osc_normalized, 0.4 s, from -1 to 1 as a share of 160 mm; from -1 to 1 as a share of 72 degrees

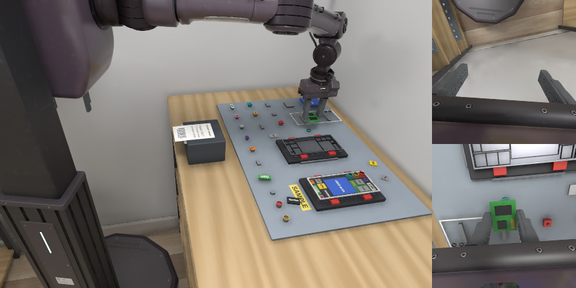R 305 -688 67, 0 0 -100, -29 96 0, 37. L 281 122 51, 0 0 -100, 0 100 0, 110. Base. Camera -590 -437 588, 80 6 -60, 9 -100 2

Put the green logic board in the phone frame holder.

[-0.505, -0.161, -0.022, 0.000, -0.001, -0.003, 0.36, 0.000, 0.000, 0.000, 0.000, 0.000, 0.000, -1.00, 0.000, 0.000, 0.000]
